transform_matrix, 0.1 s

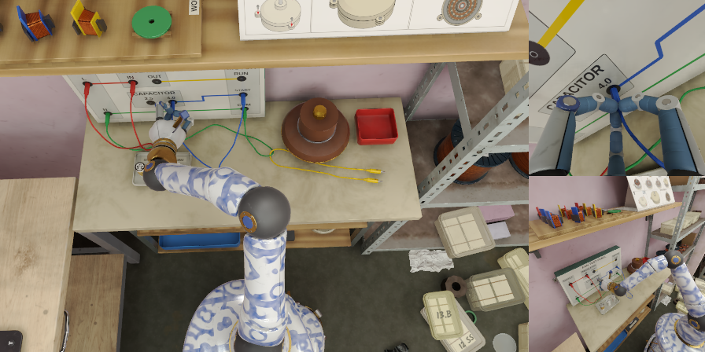R 676 161 106, 91 -8 -40, -41 -34 -85, 4, tips 0 -7 130, 9 7 131, -10 4 132. Base. Camera 55 -16 1129, 36 -4 -93, -13 -99 -1
matrix: 0.068 -0.406 0.911 0.676 -0.937 -0.341 -0.082 0.161 0.344 -0.848 -0.404 0.106; gripper: 0.004; thumb: 0.000 -0.007 0.130; index: 0.009 0.007 0.131; middle: -0.010 0.004 0.132
base: 0.000 0.000 0.000

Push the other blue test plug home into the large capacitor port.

matrix: 0.069 -0.407 0.911 0.678 -0.936 -0.341 -0.082 0.159 0.344 -0.847 -0.404 0.105; gripper: 0.000; thumb: 0.000 -0.005 0.128; index: 0.002 0.001 0.127; middle: -0.001 0.001 0.126
